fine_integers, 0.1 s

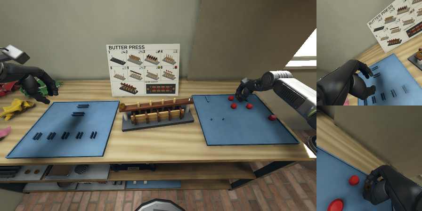R 719 -414 24, 0 0 -100, 100 -1 0, 21, tips 15 26 125, 24 61 126, 6 62 126, -10 40 66, -22 39 59. L 417 415 238, 0 0 -100, -97 -26 0, 26, tips 15 -26 124, 24 -67 126, 7 -68 125, -10 -40 66, -21 -39 60. Base. Head 6 37. Camera 153 9 498, 69 8 -72, 10 -99 -1
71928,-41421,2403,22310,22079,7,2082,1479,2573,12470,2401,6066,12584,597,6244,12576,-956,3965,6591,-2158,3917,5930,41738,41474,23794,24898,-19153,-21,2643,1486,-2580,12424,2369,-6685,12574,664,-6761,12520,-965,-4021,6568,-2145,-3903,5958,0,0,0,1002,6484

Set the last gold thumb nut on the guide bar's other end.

71831,-41501,2221,22328,22094,-48,507,1515,3610,12271,2308,5788,12492,598,5773,12383,-956,3966,6297,-2054,3916,5680,41724,41463,23823,24897,-19153,-9,2625,1486,-2504,12435,2365,-6664,12529,662,-6767,12517,-967,-4028,6573,-2129,-3899,5890,-2,-1,0,999,6485
